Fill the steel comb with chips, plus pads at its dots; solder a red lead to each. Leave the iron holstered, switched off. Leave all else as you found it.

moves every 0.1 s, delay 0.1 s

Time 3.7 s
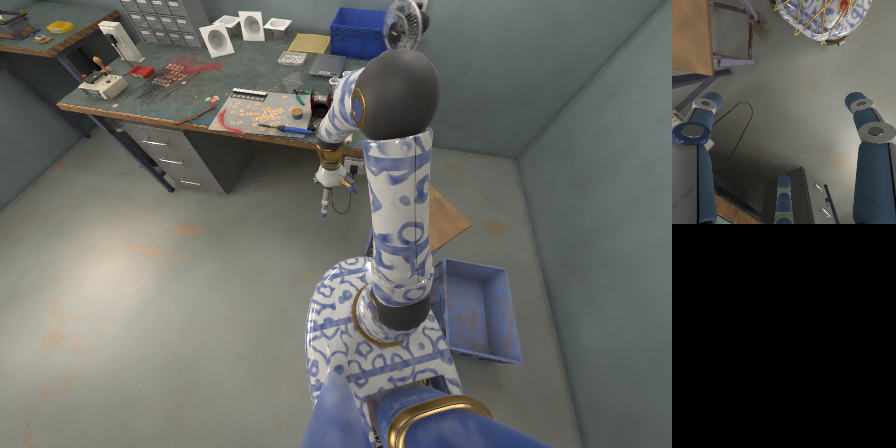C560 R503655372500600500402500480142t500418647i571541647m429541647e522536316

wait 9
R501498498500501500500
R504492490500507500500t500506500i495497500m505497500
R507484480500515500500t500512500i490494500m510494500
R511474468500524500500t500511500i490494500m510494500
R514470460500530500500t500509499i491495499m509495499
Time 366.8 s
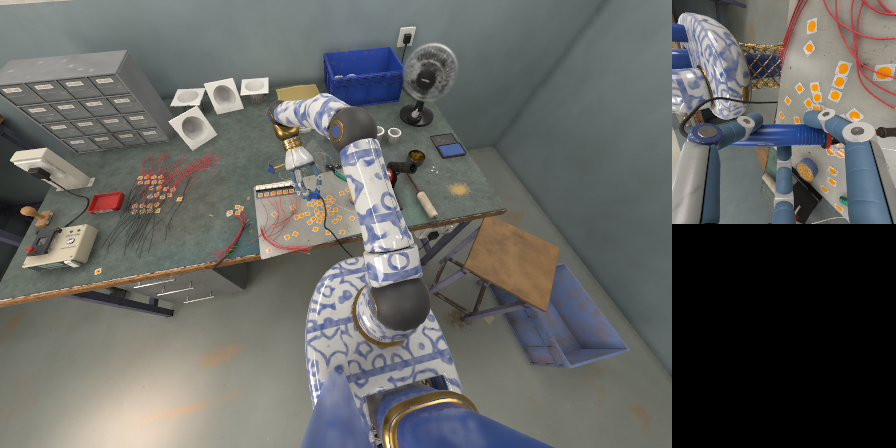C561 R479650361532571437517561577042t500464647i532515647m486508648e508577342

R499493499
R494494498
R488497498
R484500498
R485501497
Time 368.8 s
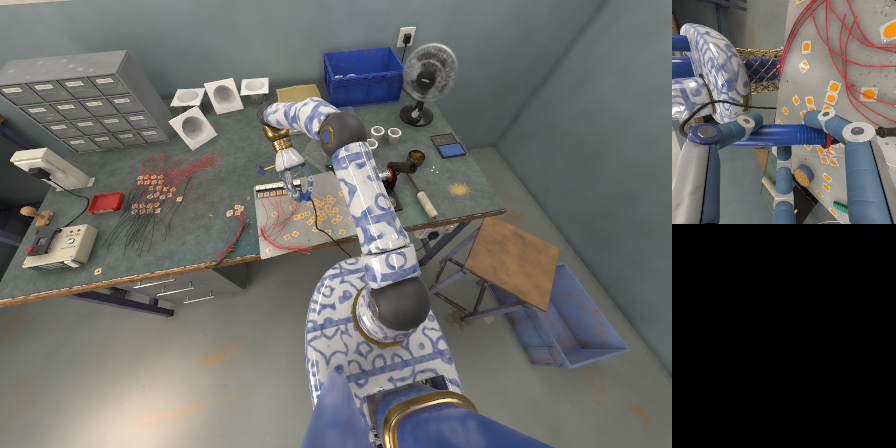C561 R472650360532571437517561577042t500464647i532515647m486508648e503579342

hold
hold
hold
hold
hold
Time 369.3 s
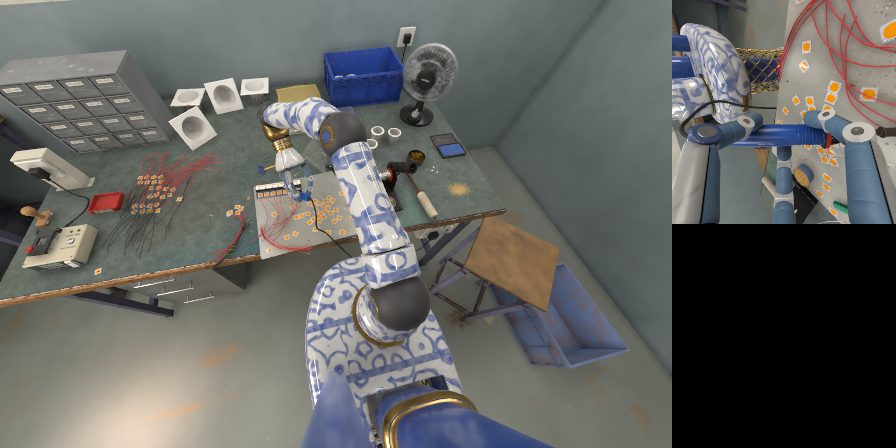C561 R472650360532571437517561577042t500464647i532515647m486508648e503579342

hold
hold
hold
hold
hold
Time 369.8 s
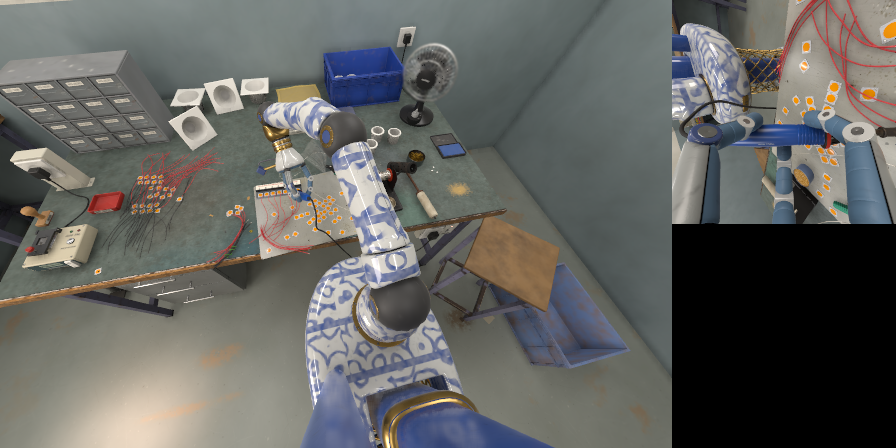C561 R472650360532571437517561577042t500464647i532515647m486508648e503579342

hold
hold
hold
hold
hold
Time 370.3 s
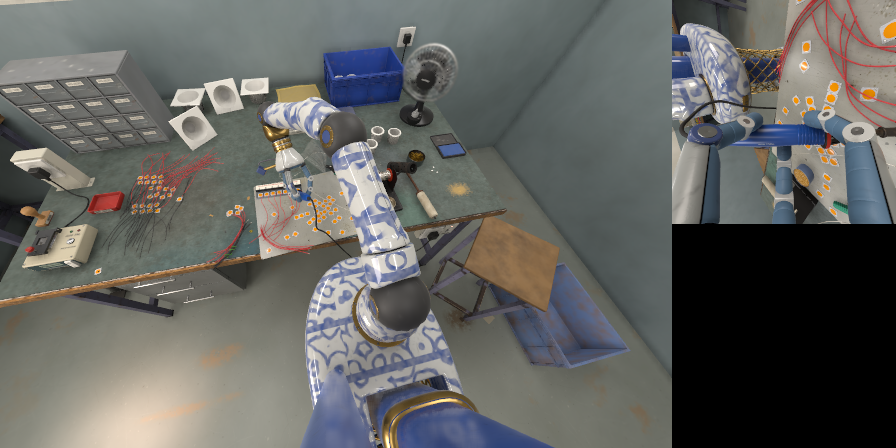C561 R472650360532571437517561577042t500464647i532515647m486508648e503579342

hold
hold
hold
hold
hold
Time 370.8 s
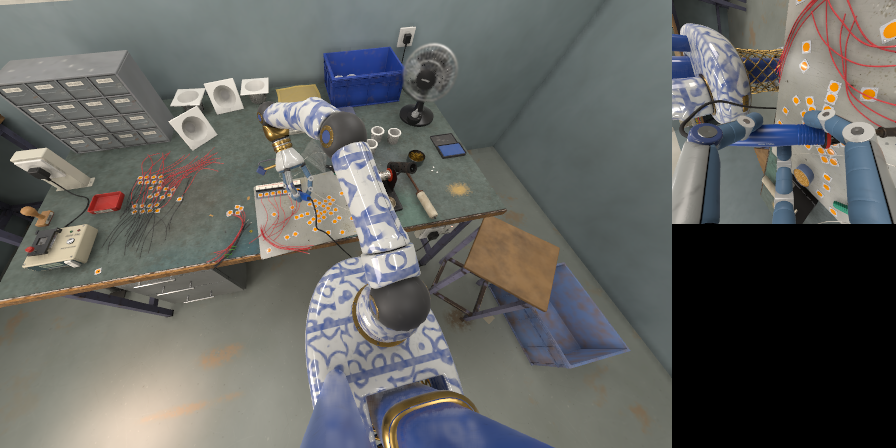C561 R472650360532571437517561577042t500464647i532515647m486508648e503579342

hold
hold
hold
hold
hold
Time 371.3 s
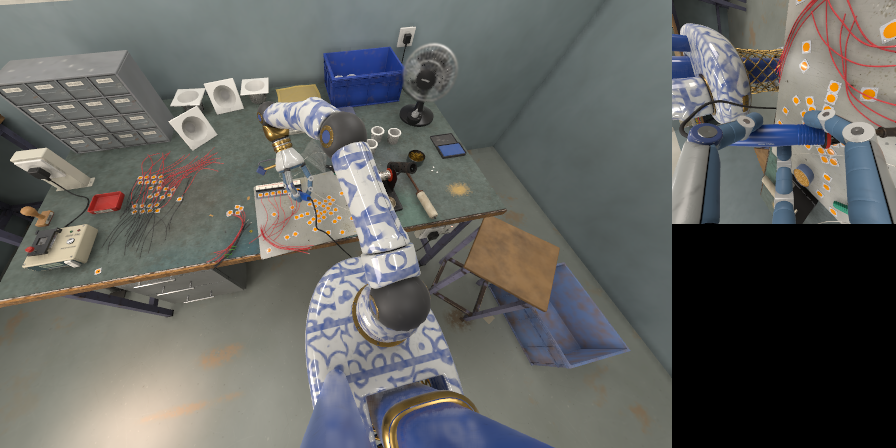C561 R472650360532571437517561577042t500464647i532515647m486508648e503579342

hold
hold
hold
hold
R500497500
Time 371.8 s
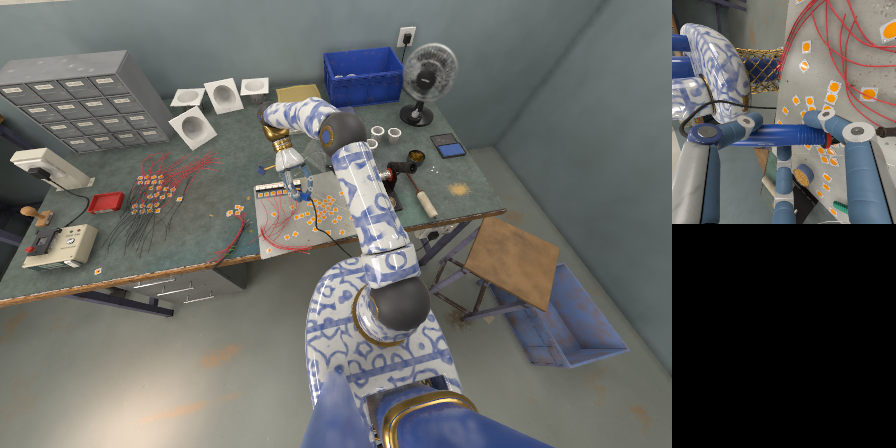C561 R472650360532571437517561577042t500464647i532515647m486508648e503579342

R501494500
R503494500
R505497500
hold
hold
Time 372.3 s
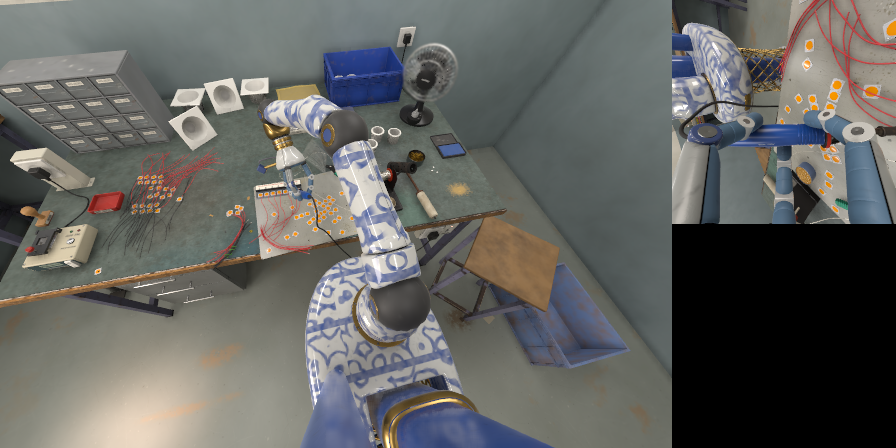C561 R473649360532571437517561577042t500464647i532515647m486508648e504578342

R500500500
hold
hold
R499501500
R498503501
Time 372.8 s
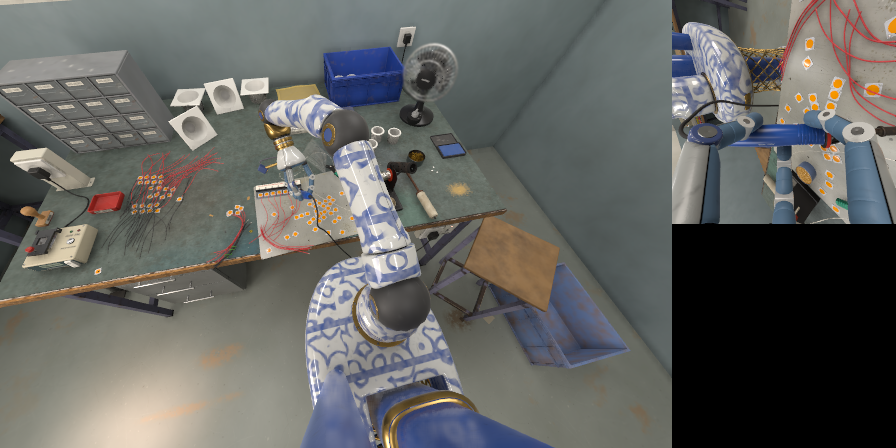C561 R473649360532571437517561577042t500464647i532515647m486508648e504578342

R498504501
R499503500
hold
hold
hold
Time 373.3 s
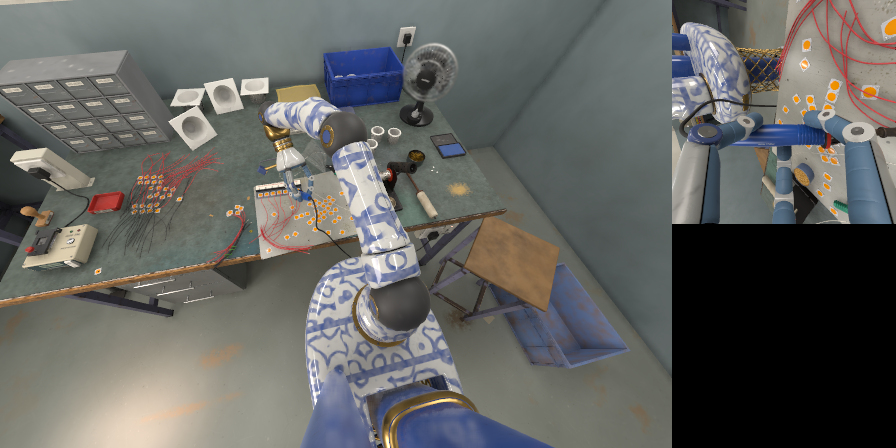C561 R473650360532571437517561577042t500464647i532515647m486508648e503579342

hold
hold
hold
hold
hold
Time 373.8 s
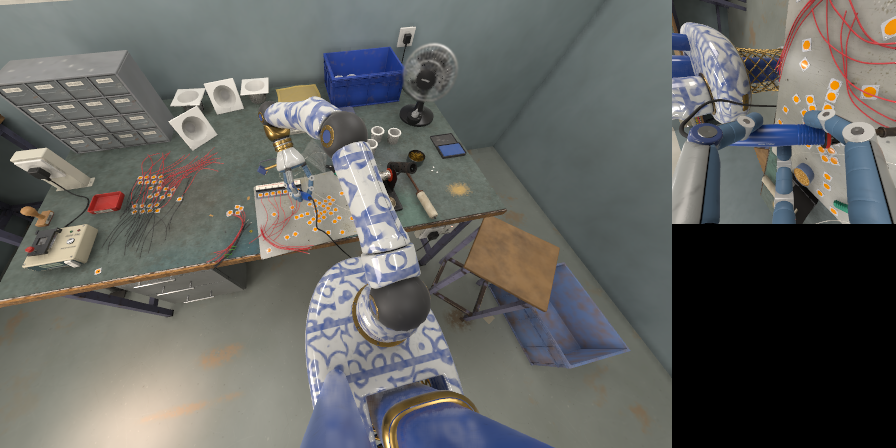C561 R473650360532571437517561577042t500464647i532515647m486508648e503579342

hold
hold
hold
hold
hold
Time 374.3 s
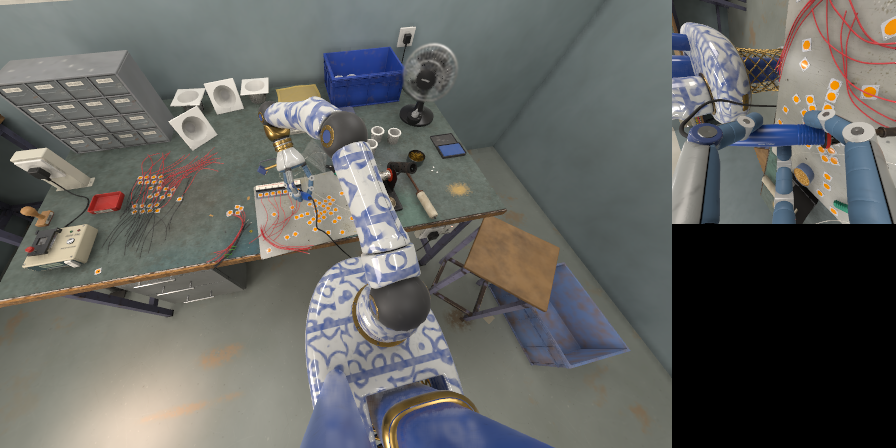C561 R473650360532571437517561577042t500464647i532515647m486508648e503579342

hold
hold
hold
hold
hold
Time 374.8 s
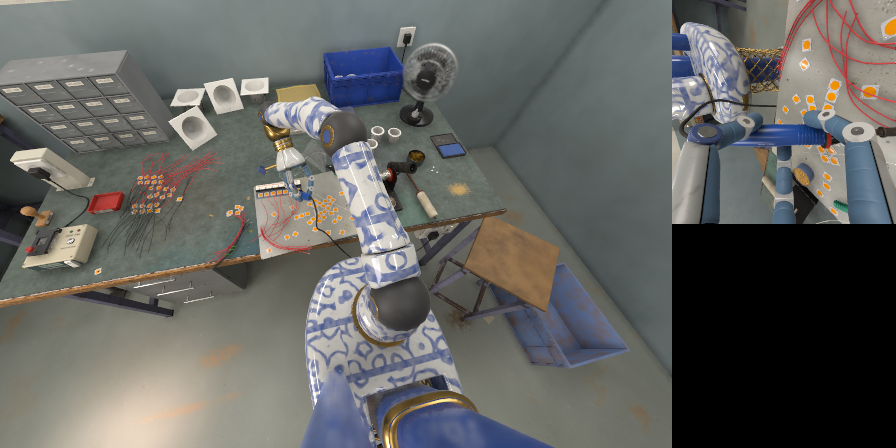C561 R473650360532571437517561577042t500464647i532515647m486508648e503579342

hold
hold
hold
hold
hold
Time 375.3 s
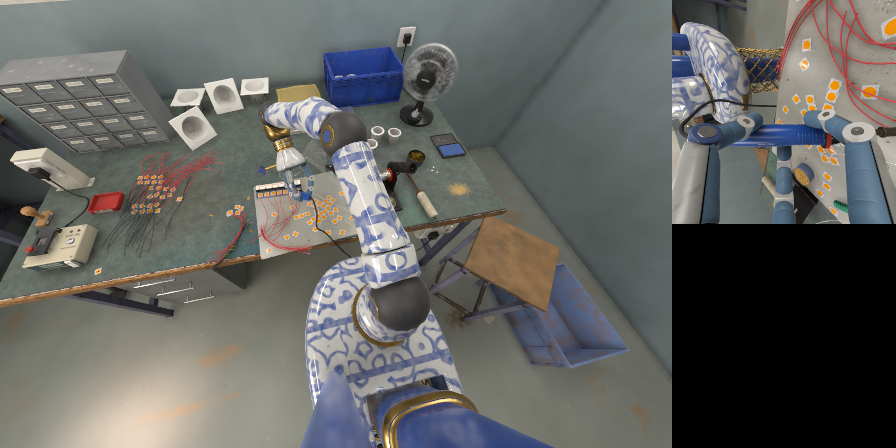C561 R473650360532571437517561577042t500464647i532515647m486508648e503579342

hold
hold
hold
hold
hold
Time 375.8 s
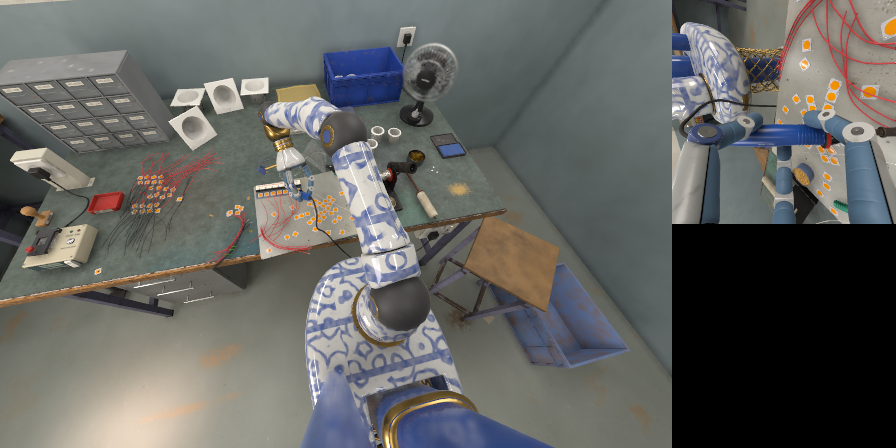C561 R473650360532571437517561577042t500464647i532515647m486508648e503579342

hold
hold
hold
hold
hold
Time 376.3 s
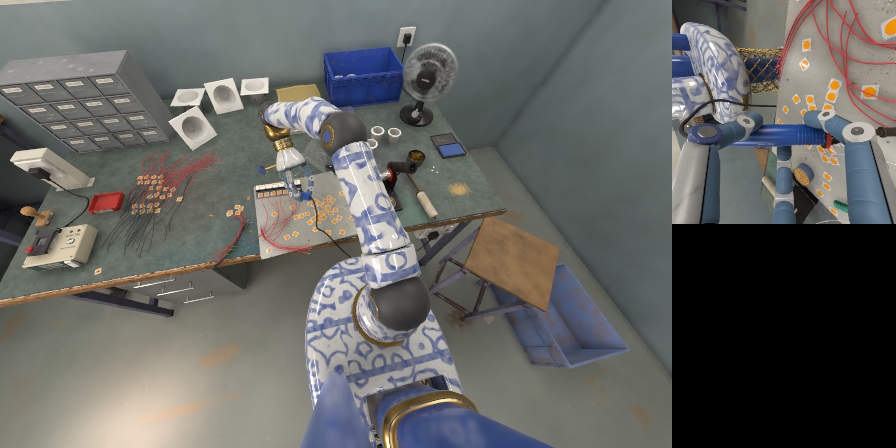C561 R473650360532571437517561577042t500464647i532515647m486508648e503579342

hold
hold
R500496500
R501494500
R502494499
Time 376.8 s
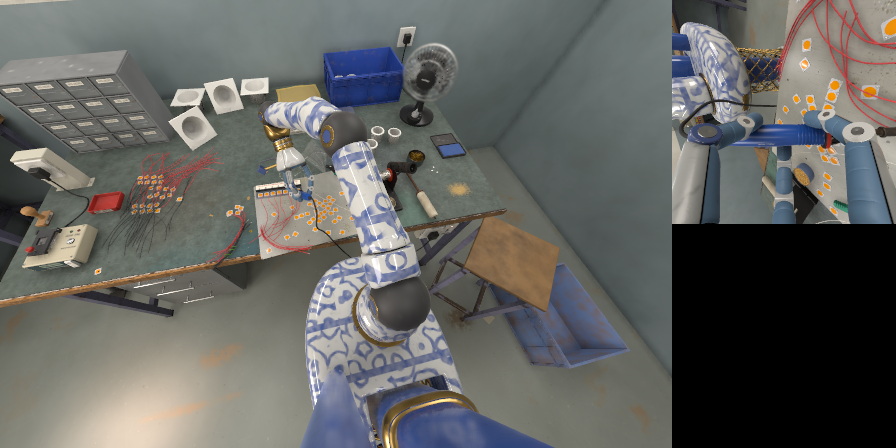C561 R473650360532571437517561577042t500464647i532515647m486508648e503579342

R504497498
hold
hold
hold
hold
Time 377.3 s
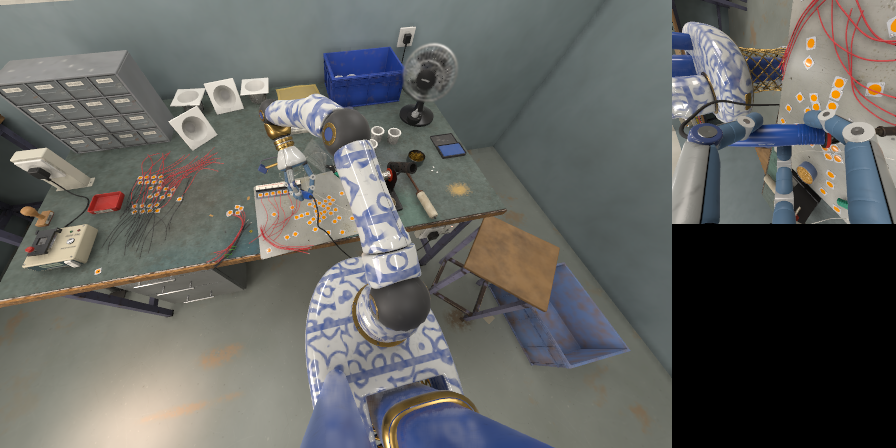C561 R474648359532571437517561577042t500464647i532515647m486508648e504577341

hold
R508497503
R516496505e512496502
R526497508e518494502
R530499510e519494502
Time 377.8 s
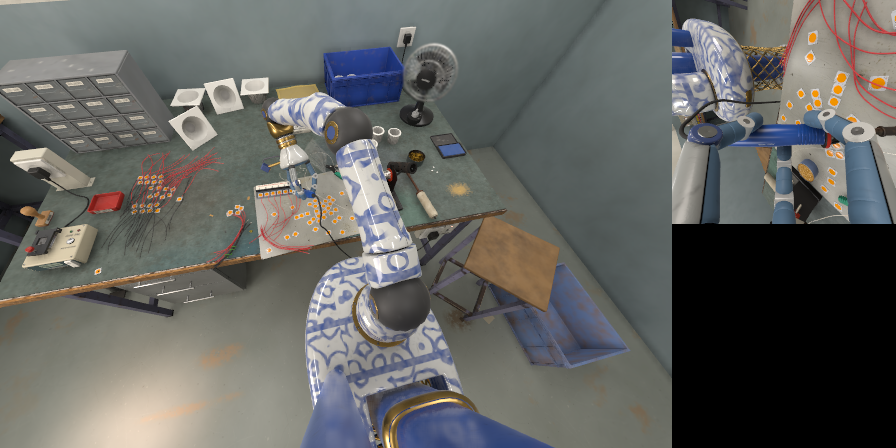C561 R477648360532571437517561577042t500464647i532515647m486508648e507576342

R528502509e516496502
R520504506e511499502
R511503503500499500500
R504501502
hold
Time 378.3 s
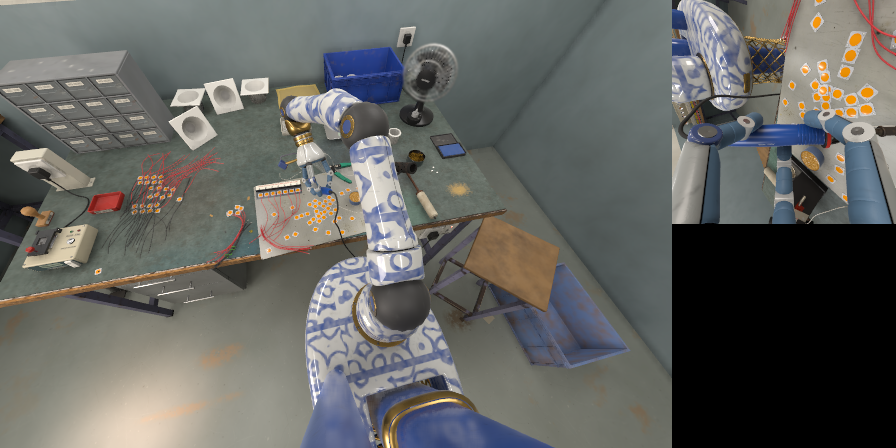C561 R488649364532571437517561577042t500464647i532515647m486508648e513575343

hold
hold
hold
R499501500
R499502500
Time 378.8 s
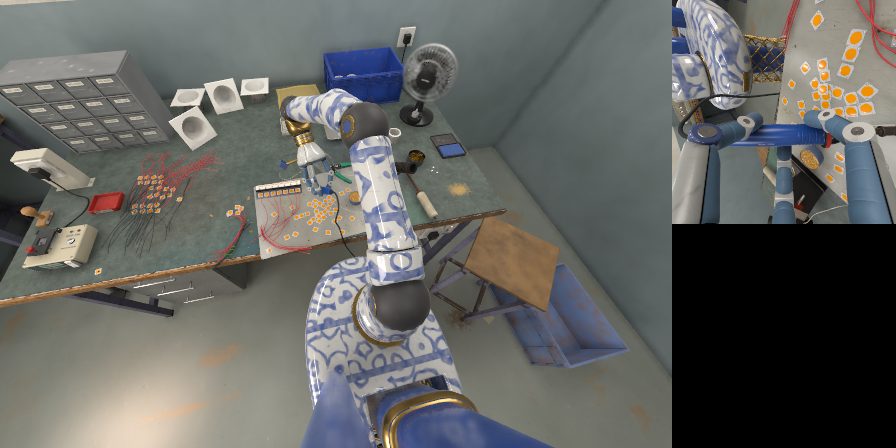C561 R489649364533571437516561577042t500464647i532515647m486508648e513575343

R499503500
R500502499
R500501499
hold
R501500500
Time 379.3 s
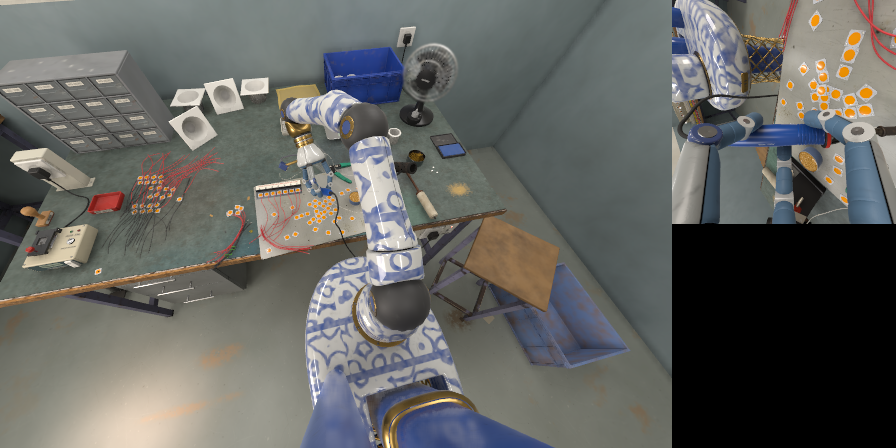C561 R488650364533571437516561577042t500464647i532515647m486508648e513575343

hold
R500500500
hold
hold
hold
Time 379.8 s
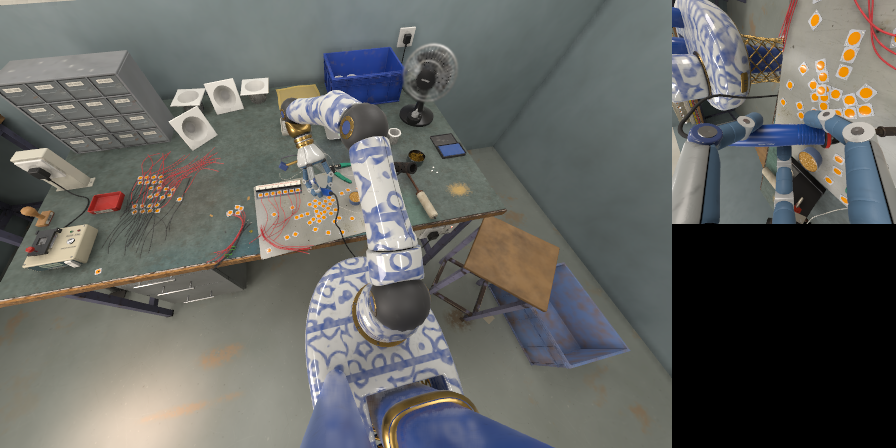C561 R488650364533571437516561577042t500464647i532515647m486508648e513575343

hold
R500500500
hold
hold
hold
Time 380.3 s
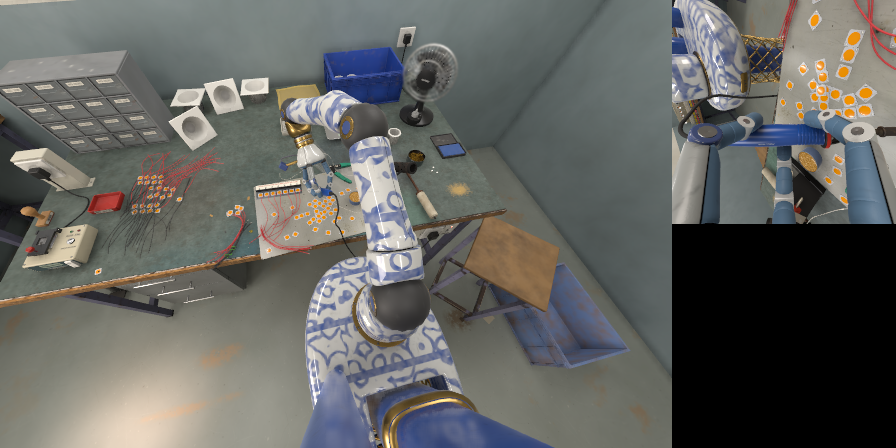C561 R488651364533571437516561578042t500464647i532515647m486508648e513575343

hold
hold
hold
hold
hold
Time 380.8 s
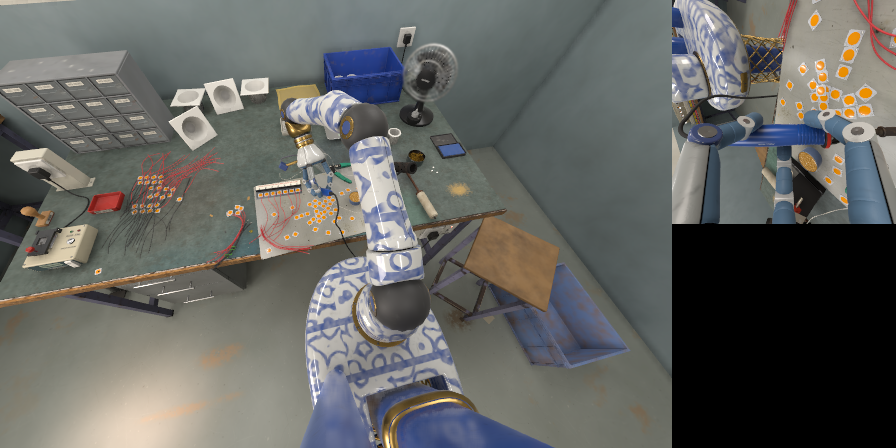C561 R488651364533571437516561578042t500464647i532515647m486508648e513575343

hold
hold
hold
hold
hold
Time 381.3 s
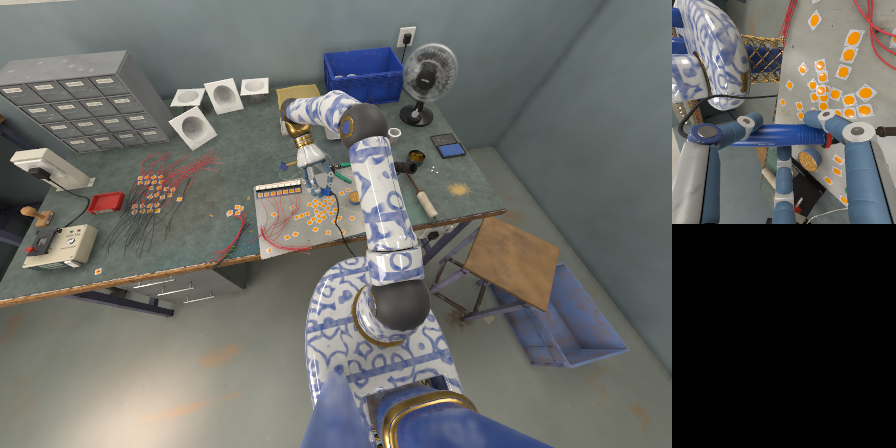C561 R488651364533571437516561578042t500464647i532515647m486508648e513575343

hold
hold
hold
hold
hold
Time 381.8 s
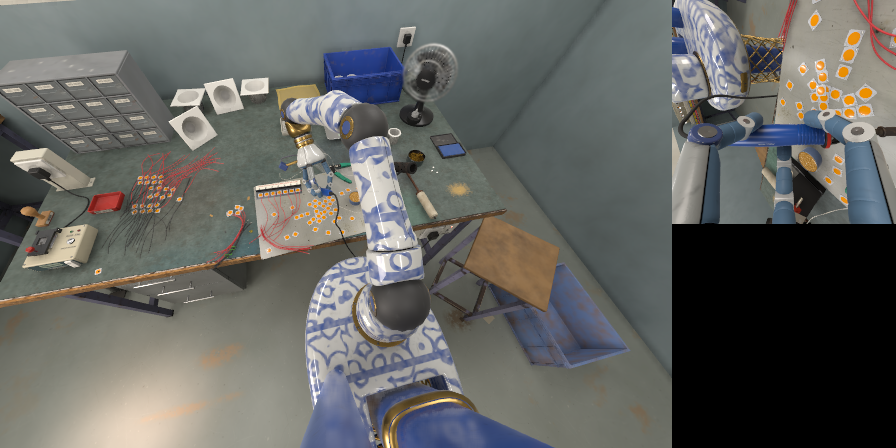C561 R488651364533571437516561578042t500464647i532515647m486508648e513575343

hold
hold
hold
R500495500
R499492499
